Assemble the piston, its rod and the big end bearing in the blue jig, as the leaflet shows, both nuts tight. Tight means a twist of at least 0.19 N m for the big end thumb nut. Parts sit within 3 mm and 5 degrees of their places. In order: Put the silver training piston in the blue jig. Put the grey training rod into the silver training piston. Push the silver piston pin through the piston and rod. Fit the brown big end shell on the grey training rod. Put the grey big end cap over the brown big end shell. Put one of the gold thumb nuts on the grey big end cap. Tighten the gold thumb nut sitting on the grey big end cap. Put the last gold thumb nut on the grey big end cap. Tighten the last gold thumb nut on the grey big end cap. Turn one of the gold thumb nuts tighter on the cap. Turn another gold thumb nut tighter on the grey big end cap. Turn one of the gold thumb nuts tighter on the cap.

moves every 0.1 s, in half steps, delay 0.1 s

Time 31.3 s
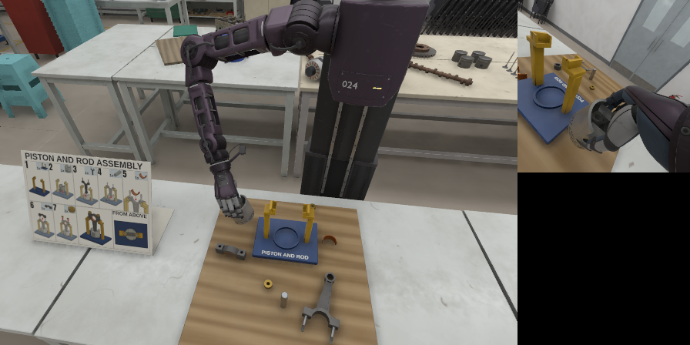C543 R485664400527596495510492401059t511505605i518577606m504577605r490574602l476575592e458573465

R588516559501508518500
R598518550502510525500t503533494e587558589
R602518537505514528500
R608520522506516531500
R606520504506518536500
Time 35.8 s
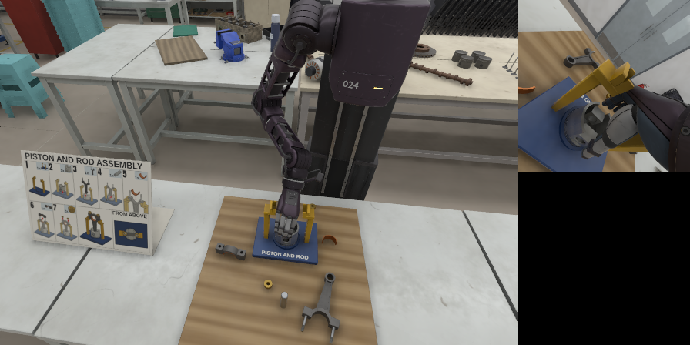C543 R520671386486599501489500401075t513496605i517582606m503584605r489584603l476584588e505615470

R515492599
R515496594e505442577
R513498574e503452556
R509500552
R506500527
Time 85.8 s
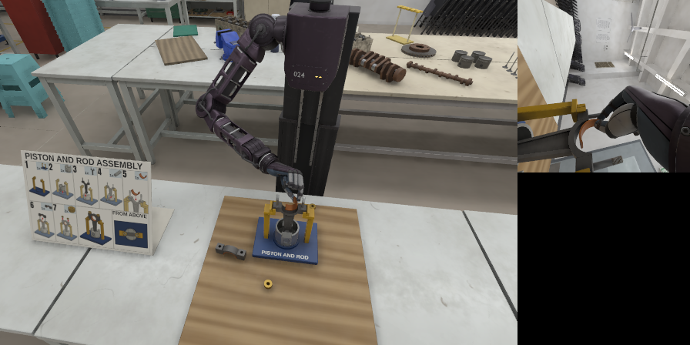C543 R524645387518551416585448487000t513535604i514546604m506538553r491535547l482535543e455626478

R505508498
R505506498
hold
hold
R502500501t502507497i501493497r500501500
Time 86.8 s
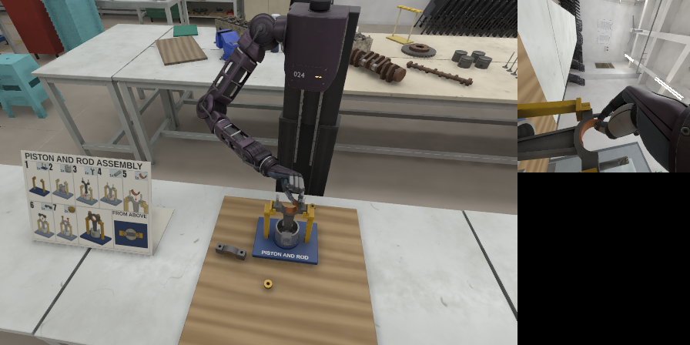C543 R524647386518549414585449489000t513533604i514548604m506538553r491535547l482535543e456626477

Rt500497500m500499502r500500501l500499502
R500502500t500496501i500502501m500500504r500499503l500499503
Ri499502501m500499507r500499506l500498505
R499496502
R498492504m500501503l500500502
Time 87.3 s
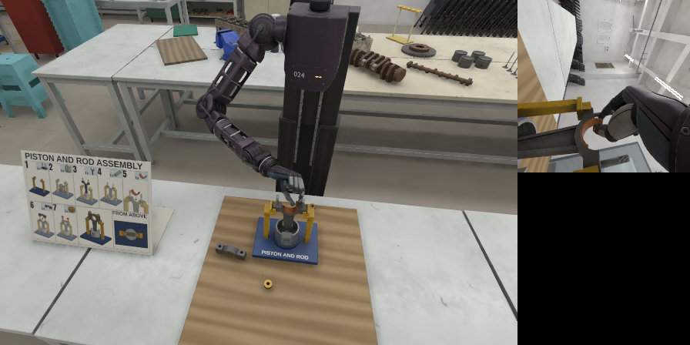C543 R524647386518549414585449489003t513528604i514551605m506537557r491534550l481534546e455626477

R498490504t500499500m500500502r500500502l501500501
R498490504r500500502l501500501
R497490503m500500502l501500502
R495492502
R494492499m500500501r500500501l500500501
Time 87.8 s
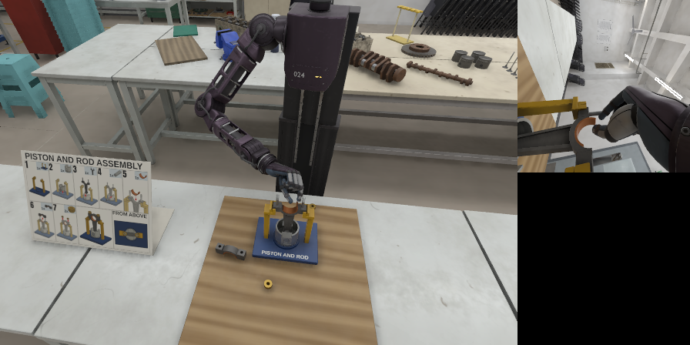C543 R522645387518549414585449489004t513527605i513551606m506537561r491534555l482533549e454625478

R494492499
R493492501
R493496501
R491500500
R490502498
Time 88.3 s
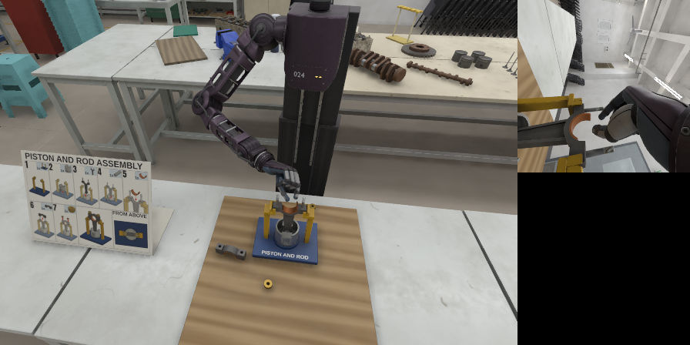C543 R520643387518548414585449489004t513527605i513551606m506537562r491534556l482533550e451622478

R491502496
R495504498i500501500
R498510499
R500510500
R507508499
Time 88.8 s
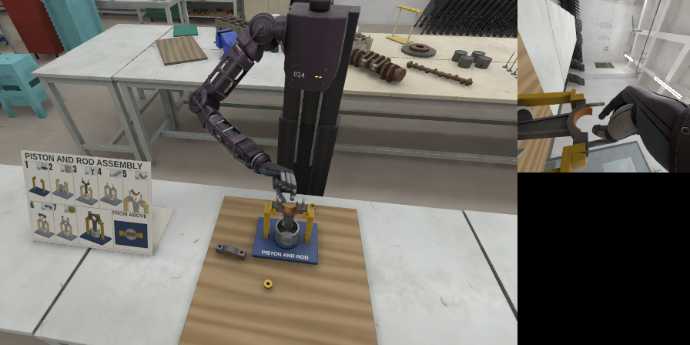C543 R518645387518549414585449489005t513527605i513552606m506537562r491534556l482533550e450621477

R512506499
R513504499
R513506499
R512506499
R510506498
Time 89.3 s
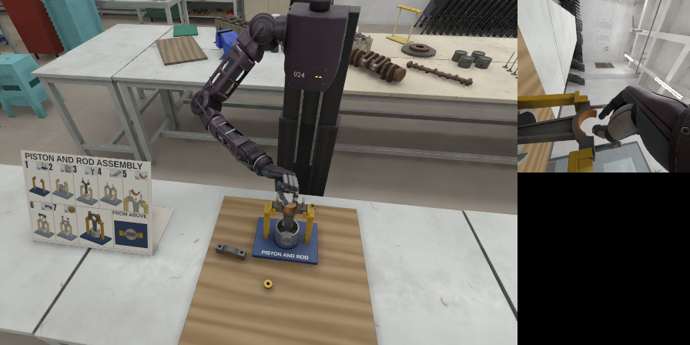C543 R520646386518549414585449489005t513527605i513552606m506537562r491534556l482533550e452622477

R509508500
R511510500
R509508500
R507508499
R507508499
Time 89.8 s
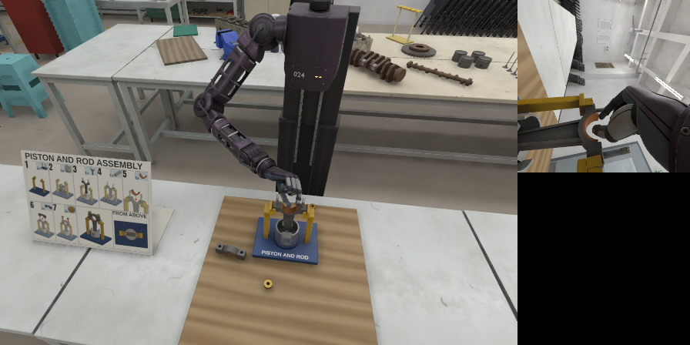C543 R522649386518549414585449489005t513527605i513552606m506537562r491534556l482533550e454624476

R504506500
hold
hold
Ri500499500
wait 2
R504500500i500499499
hold
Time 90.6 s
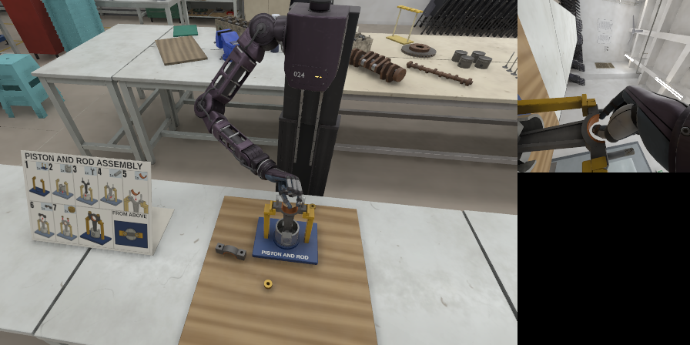C543 R522650386518548414585449489005t513527604i513552606m506537562r491534556l482533550e454625476

hold
R503502499
Ri500499500
R503500503
R504498511
R505494522t500492500i500507500
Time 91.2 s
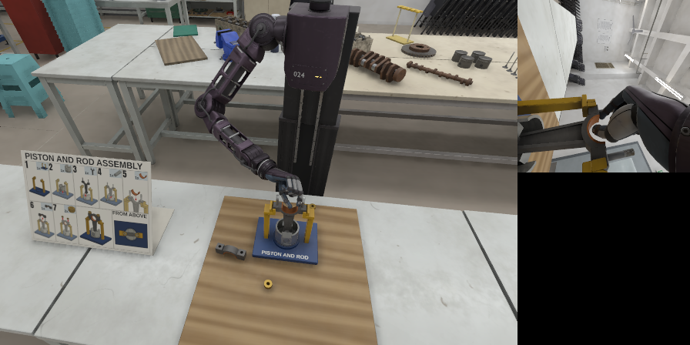C543 R523650387518549414585449489005t513527604i513552605m506537562r491534556l482533550e454625477

R504490539506500496500t500489500i500512500
R498486543514500489500
R481474529529500476500i500505500
R465462509542498466500
R455454493547500464500
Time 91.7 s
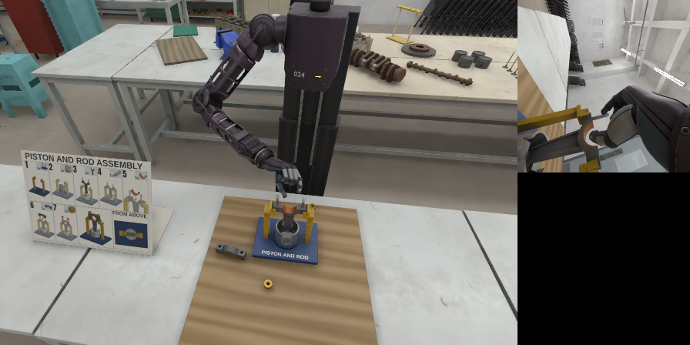C543 R519644395527561426576439478021t513517604i513563605m506537562r491534556l482533550e447620481

R448454483550502467500
R449454482550506472500
R448456479548512476500
R447456476549516478500
R445456471552522482500
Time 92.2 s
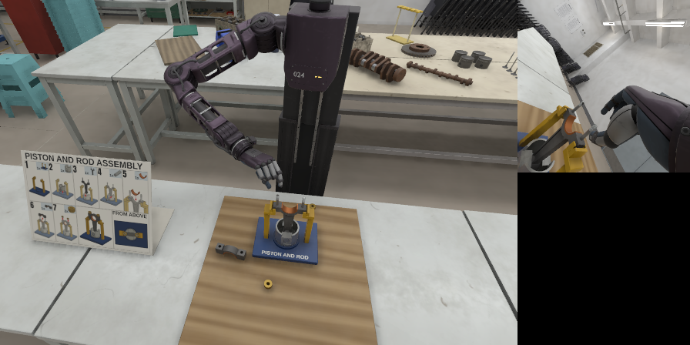C543 R505633391541580455557439444021t513516604i513563605m506537562r491534556l482533550e434589469

R440458467553530484500e489424486
R443460466550536487500e493464501
R447464467545540492500e497486503
R448470466544546495500
R450472464539552496500
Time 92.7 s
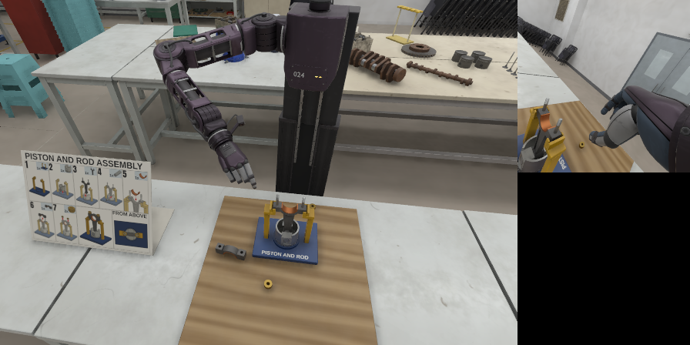C543 R489624382539590480525469408021t513516604i513563605m506537562r491534556l482533550e432578467

R455474464536554498500
R457478468531552499500
R462480472526550501500
R469482477522544501500
R477486483515534500500
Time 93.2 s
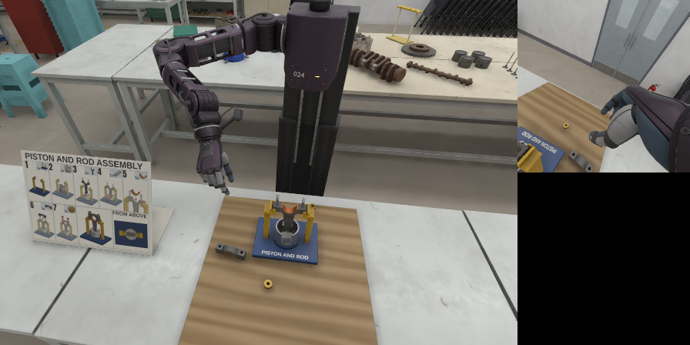C543 R478619374534593488483494402021t513516604i513563605m506537562r491534556l482533550e434575462

R487492490508520501500
R496496498504508502500
hold
R504498502
hold
R504502502
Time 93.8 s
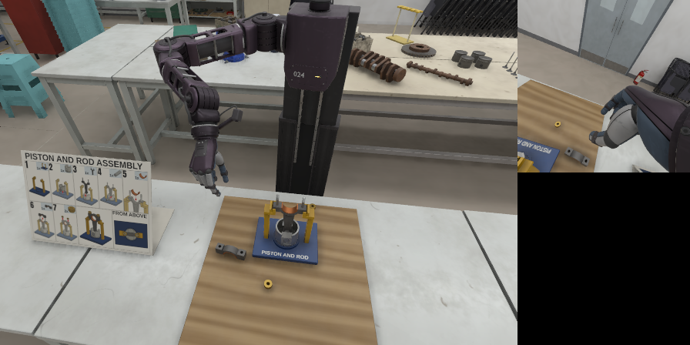C543 R475618373532594490470500405021t513516604i513563605m506537562r491534556l482533550e436573459

R504510502e500504500
R504518502e497512501
R504526502e497526501
R502534501e499540502
R502544501e499542502
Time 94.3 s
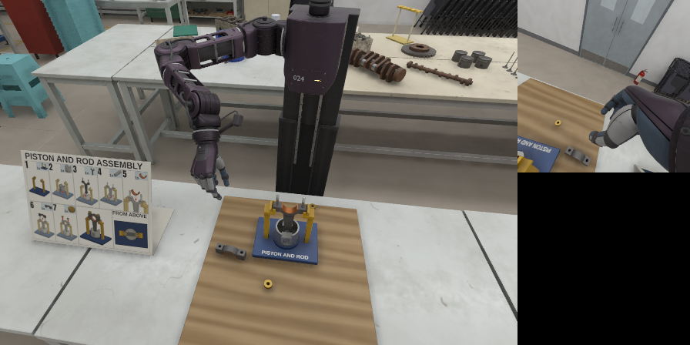C543 R476623373532594490470500404021t513516604i513563605m506537562r491534556l482533550e436579459

R504552502e500548500
R504552502e499550502
R502548501e499548502
R502542501e499544502
R504538502e499540502
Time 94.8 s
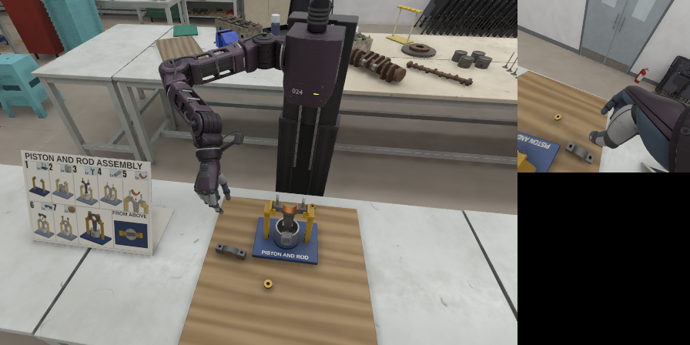C543 R476636373532594490471500404021t513516604i513563605m506537562r491534556l482533550e436591459

R504536502e499536502
R504536502e499536502
R502532501e499534502
R502528501e499532502
R502528501e499530502
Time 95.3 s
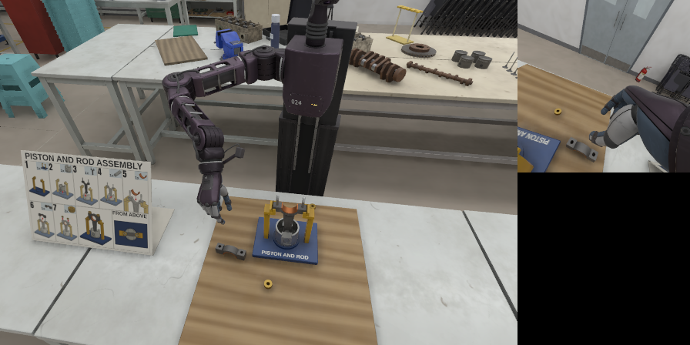C543 R476646373532594490471500404021t513516604i513563605m506537562r491534556l482533550e436601459

R504530502e499530502
R504526502e497526501
R502534501e497534501
R502542501e499544502
R502538501e499542502
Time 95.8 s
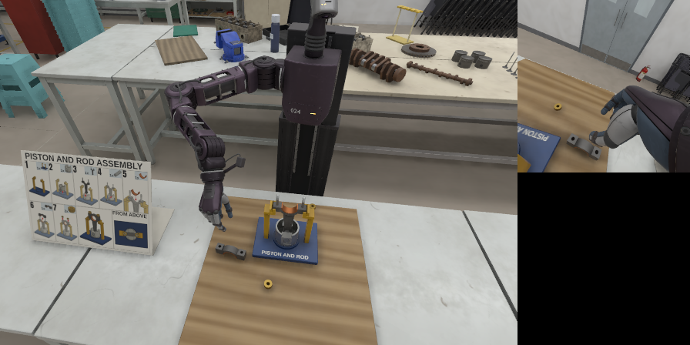C543 R476654373532594490471500404021t513516604i513563605m506537562r491534556l482533550e436607459

R502536501e499538502
R504534502e499536502
R504532502e499534502
R502532501e499534502
R502530501e499532502
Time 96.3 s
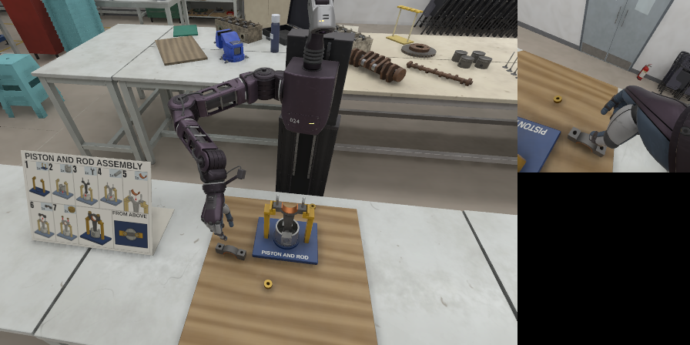C543 R476664373532594490471500404021t513516604i513563605m506537562r491534556l482533550e436618459

R502528501e499530502
R504528502e497528501
R502534501e497534501
R502538501e499542502
R502536501e499538502
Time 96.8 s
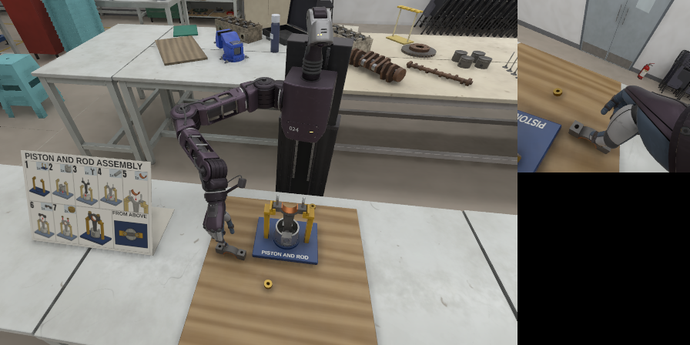C543 R476673373532594490471500404021t513516604i513563605m506537562r491534556l482533550e436627459

R502526501e497530501
R504516502e499524502
Re499512502
hold
hold
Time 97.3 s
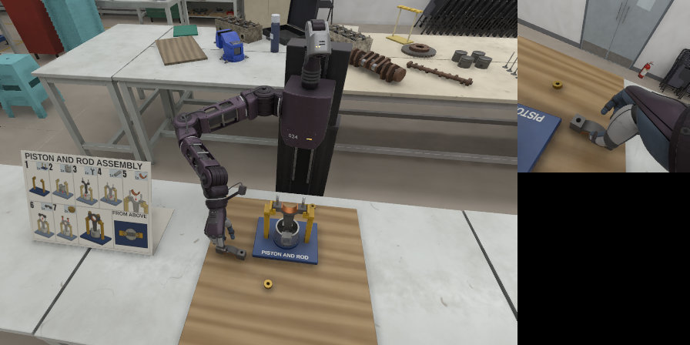C543 R476679373532594490470500404021t513516604i513563605m506537562r491534556l482533550e436634459

hold
R502512501t500503500i500498500
R502522501t500509499i500492499m500500499r500500499l500500499
R502524501501500498500t500504500i500497500m499500500r500500499l501500500
R502522501t501509498i501491498m500500499r500500498l500500499
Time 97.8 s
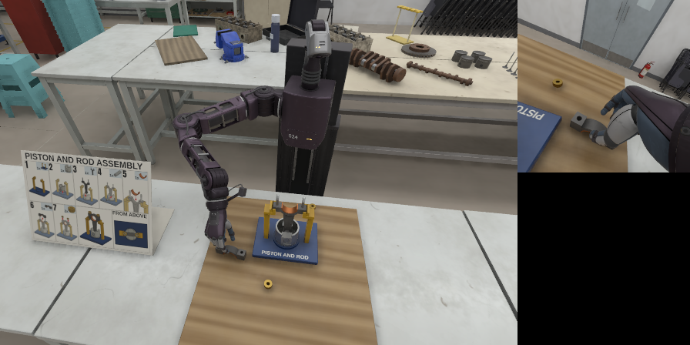C543 R476682373533594490471500404014t513521604i513558605m506537562r492534555l482533550e436636459

R502520501t500497500i500502500m500500501r500500501l500500501
R502518501r500500501
R502512501
hold
hold
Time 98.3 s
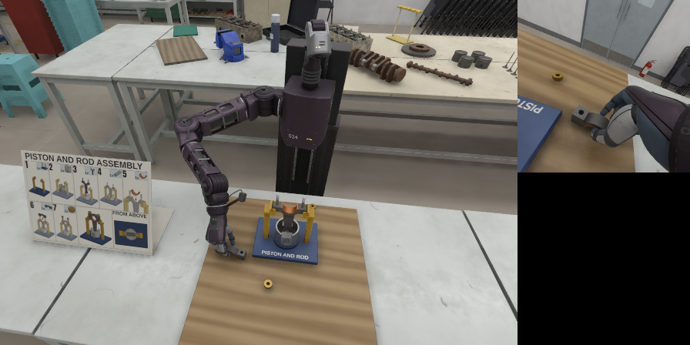C543 R476686373533594490471500404016t513519604i513560605m505537563r492534556l482533550e436638459

Rt500505500i500497500
hold
hold
Rt500503500i500497500
Rt500503500
Rt500498500i500497500
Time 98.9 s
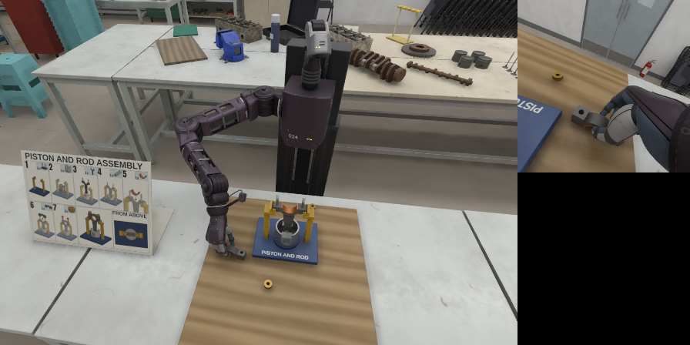C543 R476686373533594490471500404010t513524604i513556605m505537563r492534556l482533550e436638459

Ri500497500
Rt500502500i500499500
Rt501510498i501493498m500500498r500500499l501500498
Rt501517495i502487495m500500497r500500497
R502496501t501517494i502485494
R502482501t501517495i502485495m500500497l501500498
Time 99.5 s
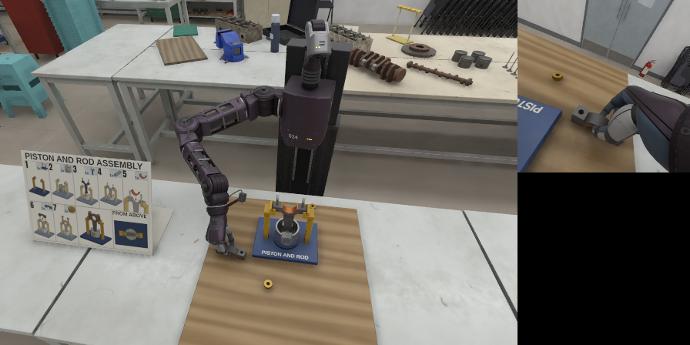C543 R476686373533594490471500404007t513526604i513554605m506537560r492534554l482533549e436638459

R502470501r500500498
R504474502t502516495m500500497r500500498l500500498
R504486502i503484495r500500498l500500498
hold
Rm500500497r500500498l500500498
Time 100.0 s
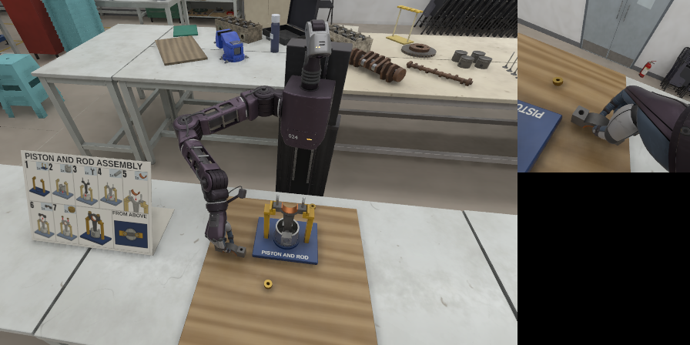C543 R476682373533594490470500404006t512527604i513554605m506537557r492533551l482533546e436636459

hold
hold
R501496503t503515495i502484494m500501498r500501498l500501499
hold
hold
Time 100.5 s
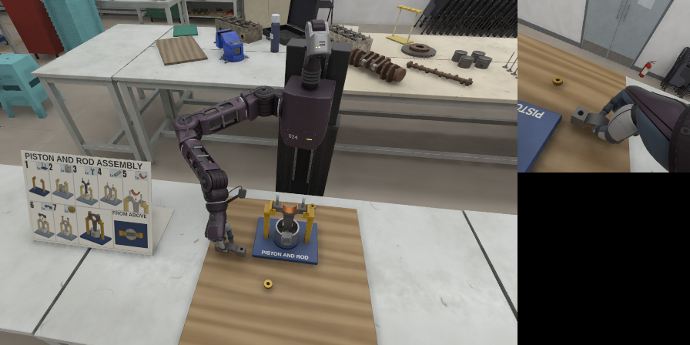C543 R476682373533594490471500404007t512526604i514554605m506537553r492534548l482534544e436636459

hold
R518470504502498501500
R535442505r500501499l500501499
R549414504501496503500e509456480
R554400502501494503500
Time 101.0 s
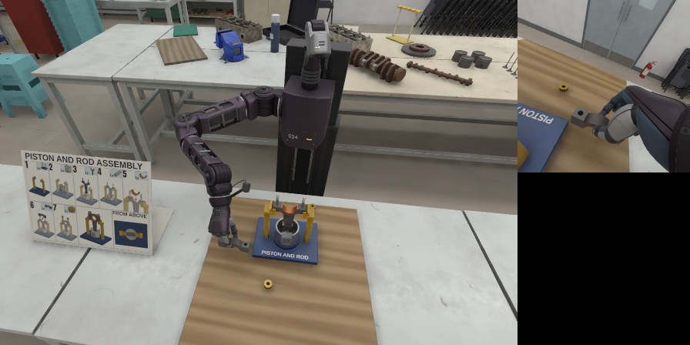C543 R480674373533594491472501404007t513526604i514554605m506538553r492535547l482535543e437633458

R557392504502492501500
R561388505500492500500e522442475
R564390509500494500500t503516494r499501500e527438475
R569392513498494499500e528442477
R575396518498494499500e531436481
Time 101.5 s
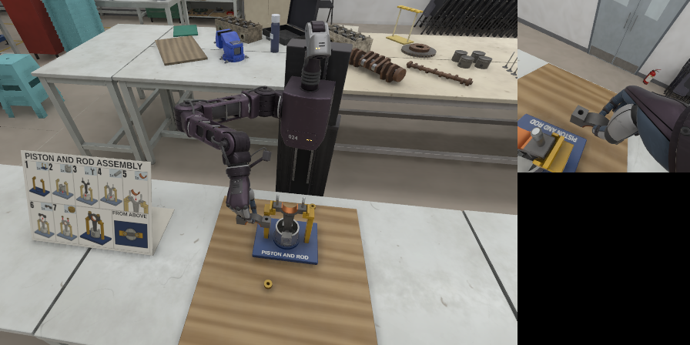C543 R496646375532594494477501403007t513526604i514554605m506538553r491536547l482535543e442619452

R580408527498494499500e536422488
R583430535e537418497
R582454541e534434498
R563490535499500502500
R540516522
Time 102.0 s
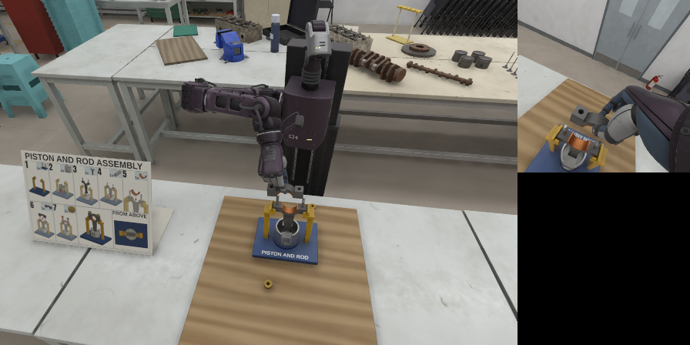C543 R517628383533594493481500402007t513526604i514554605m506538553r491536547l481535543e451600449

R517516510
hold
R503498503
hold
R504498502
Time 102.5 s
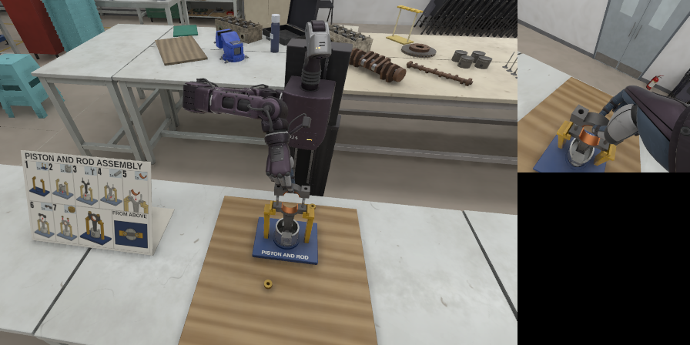C543 R520631385532594493481500402007t513526604i514554605m506538553r491536547l481535543e453599447

R502500501
R502502501497498501500t503516495
R502502501497496501500
R501504498497496501500
R501506498
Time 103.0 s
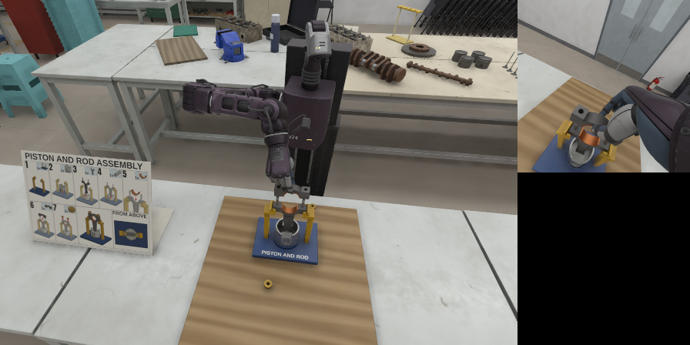C543 R520632385532594493482499402007t514526604i514554605m506538553r491536547l481535543e452600447

R502508501500498500500
R504508502
R503508503
R503510503
R502510501
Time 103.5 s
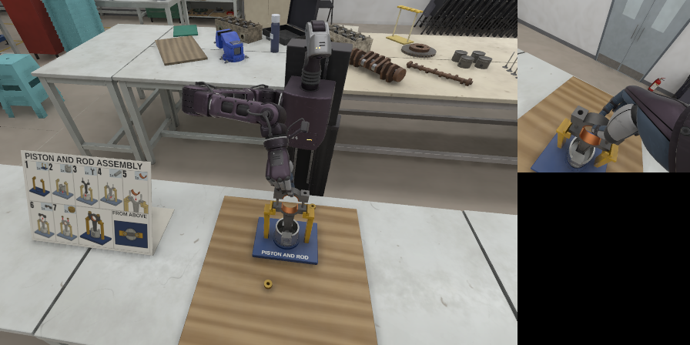C543 R520634385532594493483498401007t514526604i514554605m506538553r491536547l481535543e452601447

R502510501
R502510501
R504508502
R504508502
R504508502
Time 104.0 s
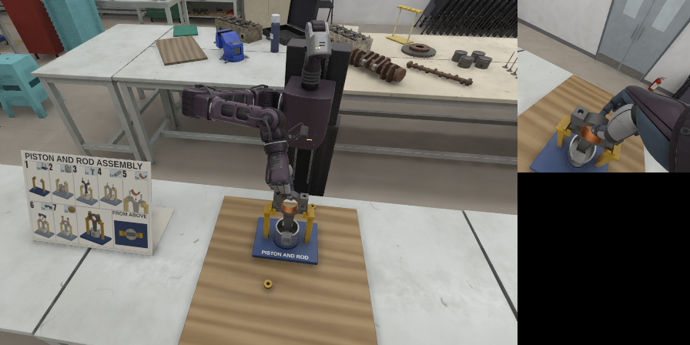C543 R519638385532594493483498401007t514526604i514554605m506538553r491536547l481535543e451603447

R503510503
R503510503
R502510501
R502508501
R504508502
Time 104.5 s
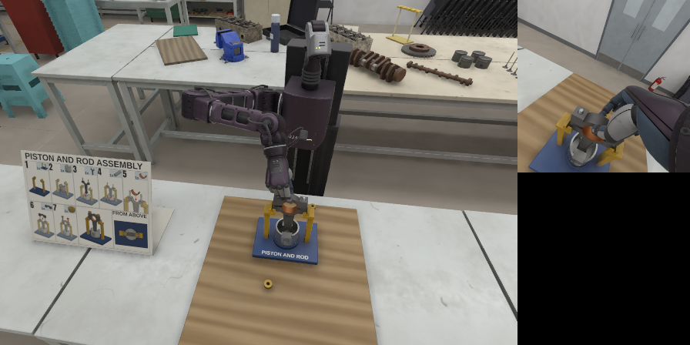C543 R519641385532594493484498401007t514526604i514554605m506538553r491536547l481535543e451605446

R504508502
R502506501
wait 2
R504500502t503514495i501487495
Rt501506498i500494498
Rt500499500i500501500
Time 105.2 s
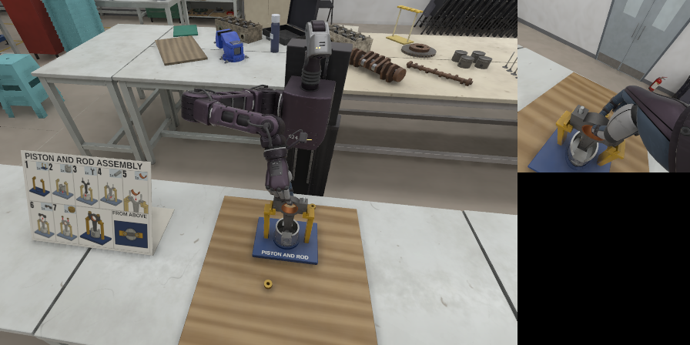C543 R519643385532594493483498401007t514526604i514554605m506538553r491536547l481535543e450606446

Rt500497500i501502500
Rt500495500i501504500
hold
Rt500496500m500500501r500500501l500500501
Rt499497500i499501500m500499504l500499503
R502498501t499495500i498504500m500500505r500498505l500499502
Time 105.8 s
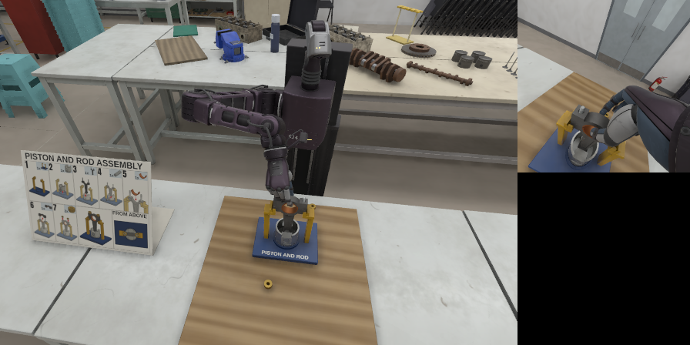C543 R520643385532594493483498401015t514521604i515559605m506538553r491536547l481535543e450606446

R502480501497494501500t499495500m500500505r500499503l501498504e499486508
R503458503495488502500i499504500m500500505r501498504l500500503
R505456518491474505500m500499504r501499503
R509468533485456509500m500499503l500500501
R515486544482444512500r500500503l501499502
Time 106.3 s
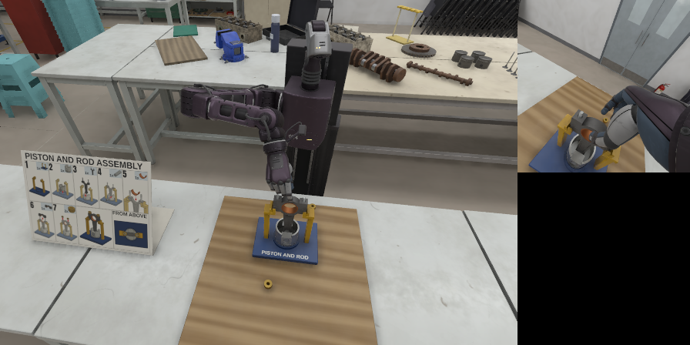C543 R520636386531595493494495400022t513515604i513563605m506537561r492533553l481534548e449603448

R523506552484442512500l501499502
R528524554485440513500
R531538553485440513500e482526512
R534550552490440513500
R535556549492440514500
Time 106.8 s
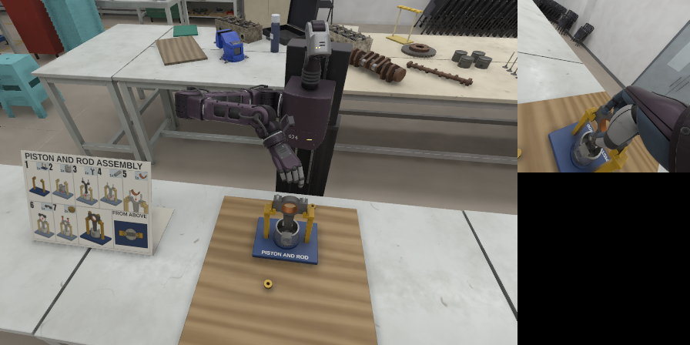C543 R525639399524597493547482413022t513515604i513564605m506536562r492533556l482533550e443609453

R539562544493438515500
R539568540495438515500
R541574536495440515500
R541576531496440514500
R542578530498438514500
